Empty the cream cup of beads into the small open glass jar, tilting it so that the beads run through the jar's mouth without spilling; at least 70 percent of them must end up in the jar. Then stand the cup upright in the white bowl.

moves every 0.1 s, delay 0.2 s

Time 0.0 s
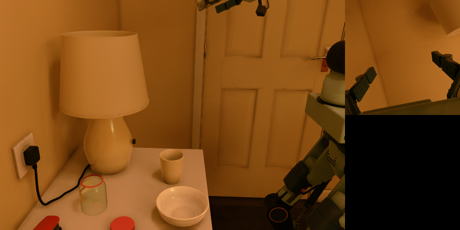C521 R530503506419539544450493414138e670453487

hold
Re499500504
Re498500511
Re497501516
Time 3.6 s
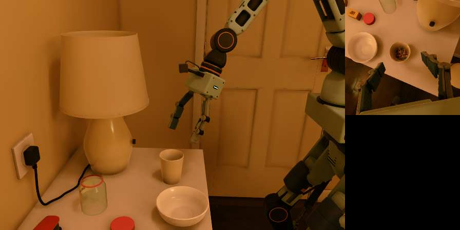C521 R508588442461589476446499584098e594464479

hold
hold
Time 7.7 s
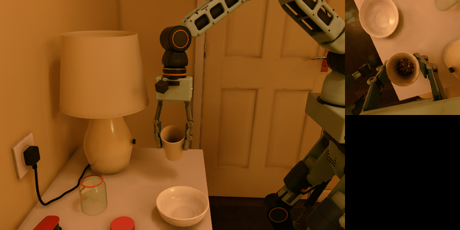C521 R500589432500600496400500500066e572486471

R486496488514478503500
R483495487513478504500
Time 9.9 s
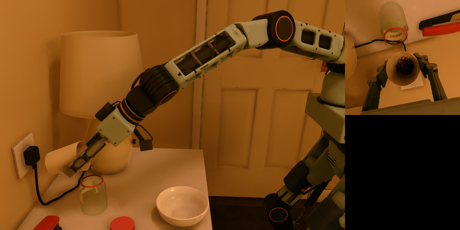C521 R443589403428569504496500400066e565516446

hold
hold
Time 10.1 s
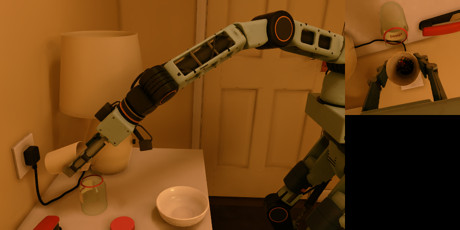C521 R443589403428569503496500400066e565516446

hold
R500500500500500503500
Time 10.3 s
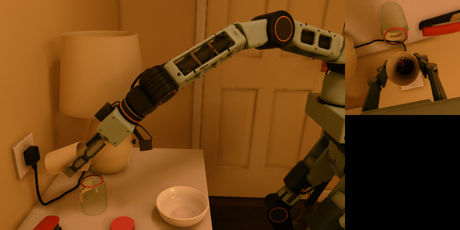C521 R443589404428569503495500400066e565516446

R500502499500500505500
R500504499501500509500
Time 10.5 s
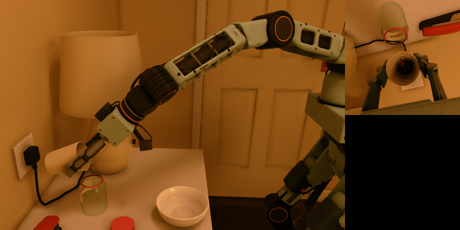C521 R443589404427568503495500400066e565516446

R500505499501500512500
R501504499501500511500
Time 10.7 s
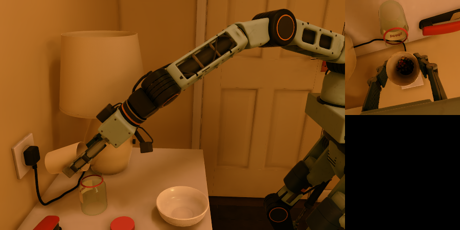C521 R443590403423563504496500400066e567514443

R501502500501501510500
R501502501501501508500
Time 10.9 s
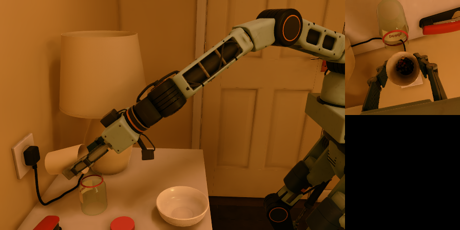C521 R443591403417556503496500400066e570514438

R501501499500500507500
R501499500500500505500
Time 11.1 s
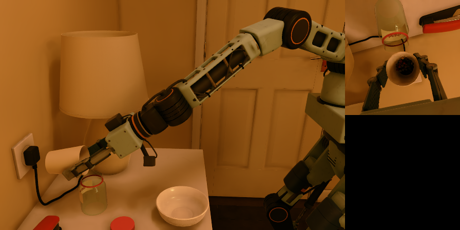C521 R443592403414551504495501400066e573515433

R501500500500501504500
R501500500500501504500
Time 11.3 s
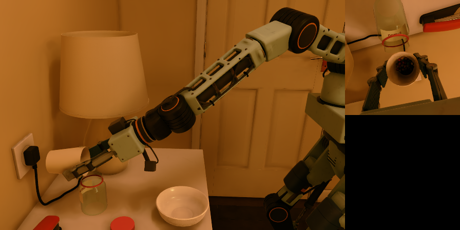C521 R443592403412547504496500400066e575515430

R501501501501500505500
R501500500501500505500
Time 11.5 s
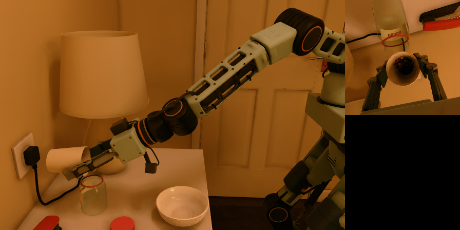C521 R443592403411545505495500400066e576516428

R501499499500500504500
R502500500500500504500
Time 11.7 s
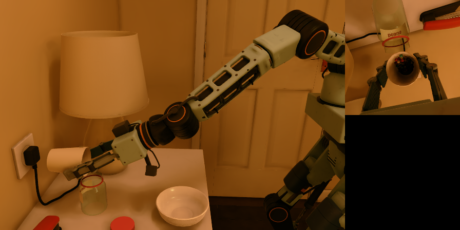C521 R444592403409541504495500400066e578518425

R502500501500500504500
R501499500501500504500
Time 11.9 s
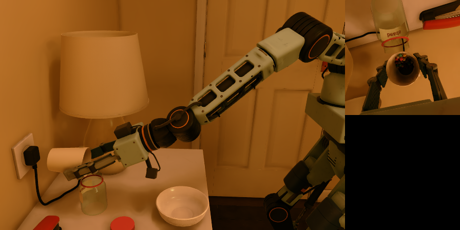C521 R444591403408539504495500400066e579519424

R501499500501500504500
R501500500500501504500
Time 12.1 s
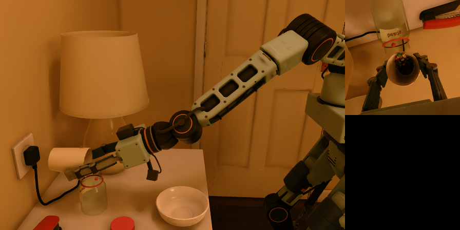C521 R444591403407536504496500400066e580520422

R501500500500501504500
R501499500500500504500
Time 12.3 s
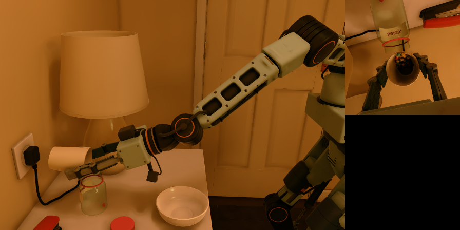C521 R444591403406533505495500400066e580521421

R501499500500500505500
R501499500500500505500
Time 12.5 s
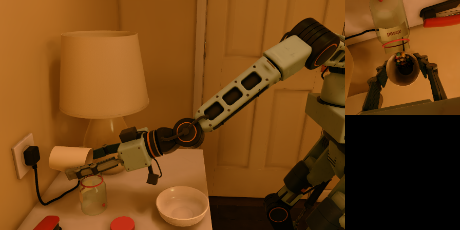C521 R445591403405530505495500400066e581522420

R501499500501500504500
R501499500501500504500
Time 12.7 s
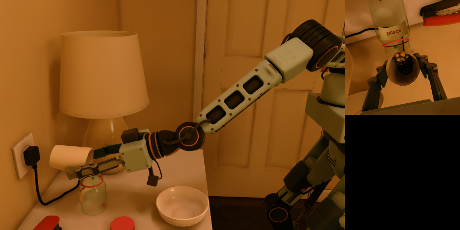C521 R445591403404527505495500400066e582524419

R501500500500500504500
R501500500500500504500
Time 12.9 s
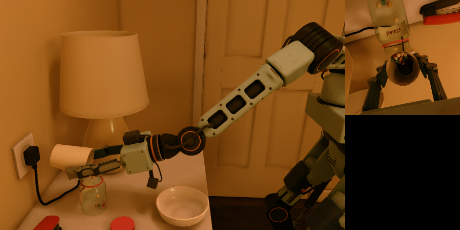C521 R445591403403524505495501400066e582525419

R501499500500500504500
R502500500500500504500
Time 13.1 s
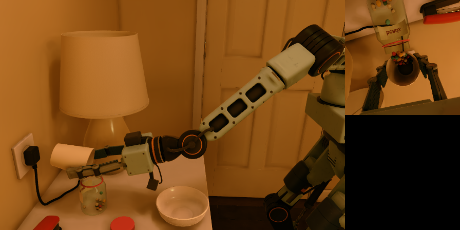C521 R445591403402522505495500400066e582526418

R502500500500500505500
R501499500500500505500
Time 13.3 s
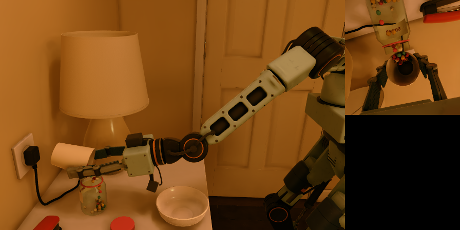C521 R446591403402518505495500400066e583527418

R501499500501500505500
R501500501501500505500
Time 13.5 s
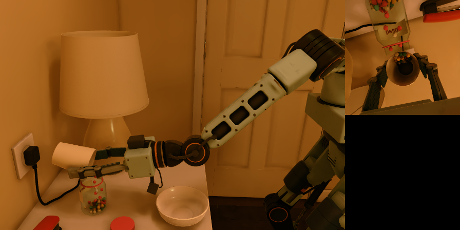C521 R446591403401515505495500400066e583529417

R502500500500500505500
R501500500500500505500
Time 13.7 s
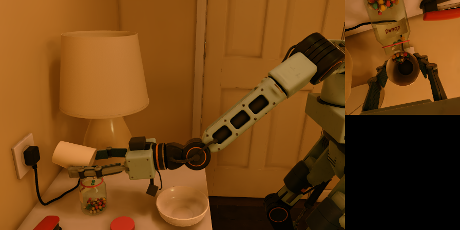C521 R446591403401511505495500400066e583531417

R501500500500500504500
hold
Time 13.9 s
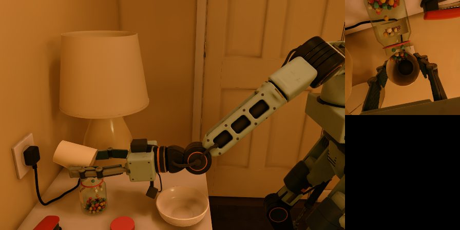C521 R447591403400507505495500400066e583533416

hold
hold
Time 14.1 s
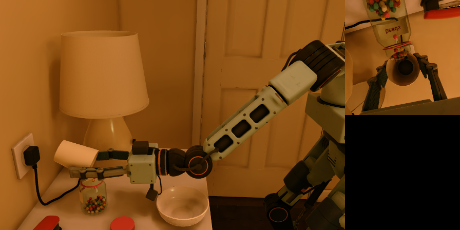C521 R447591403400505505495500400066e583534416

hold
hold
